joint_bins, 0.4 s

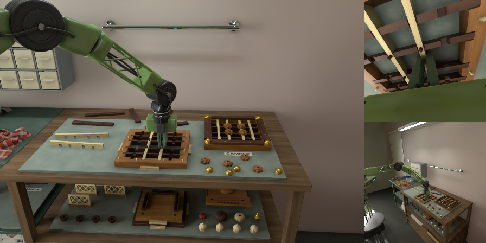R joints 11 76 55 0 49 -48, 1098 -207 16, 0 0 -100, 59 -80 0, 8. Torso joints 816. Base. Camera 352 -943 625, 69 59 -42, 64 -76 -1

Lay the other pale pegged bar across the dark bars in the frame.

128 126 130 127 128 128 51 128 128 128 128
